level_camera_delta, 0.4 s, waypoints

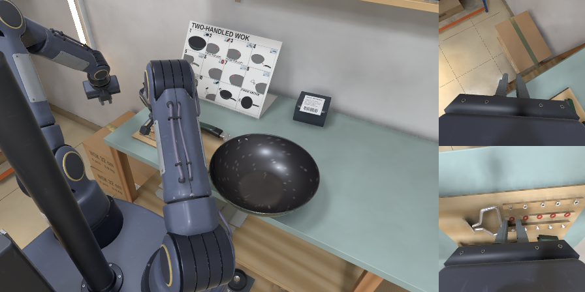R -158 714 843, 16 95 27, -86 -1 51, 17. L -420 643 959, -19 88 44, 91 0 41, 16. Base. Camera 746, 0 67 74, 100 0 0

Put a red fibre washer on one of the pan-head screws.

R500505500500500500497 L500500500 B500500500
